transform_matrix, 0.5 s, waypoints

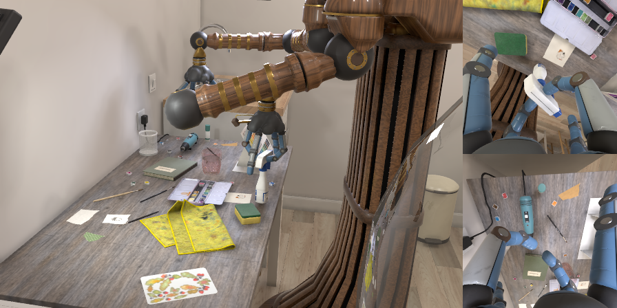R 561 -661 214, 0 0 -100, -55 84 0, 21, tips 0 -20 163, 144 0 160, 0 20 163, -146 0 157. L 276 -73 165, 0 0 -100, 91 -41 0, 19, tips 0 22 163, 116 0 177, 0 -17 163, -116 0 177. Base. Camera 342 1567 749, 3 -95 -33, -100 -4 3
right matrix: -0.837 -0.547 -0.003 0.561 -0.547 0.837 0.001 -0.661 0.002 0.003 -1.000 0.214; gripper: 0.021; thumb: 0.000 -0.020 0.163; index: 0.144 0.000 0.160; middle: 0.000 0.020 0.163; ring: -0.146 0.000 0.157
left matrix: 0.414 0.910 -0.004 0.276 0.910 -0.414 0.000 -0.073 -0.002 -0.003 -1.000 0.165; gripper: 0.019; thumb: 0.000 0.022 0.163; index: 0.116 0.000 0.177; middle: 0.000 -0.017 0.163; ring: -0.116 0.000 0.177
base: 0.000 0.000 0.000

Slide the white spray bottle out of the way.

right matrix: -0.837 -0.547 -0.004 0.561 -0.547 0.837 0.002 -0.661 0.002 0.003 -1.000 0.214; thumb: 0.000 -0.020 0.162; index: 0.147 0.000 0.156; middle: 0.000 0.020 0.162
left matrix: 0.404 0.915 0.000 0.276 0.915 -0.404 -0.001 -0.073 -0.001 0.000 -1.000 0.157; gripper: 0.005; thumb: 0.000 0.016 0.160; index: 0.115 0.000 0.177; middle: 0.000 -0.010 0.157
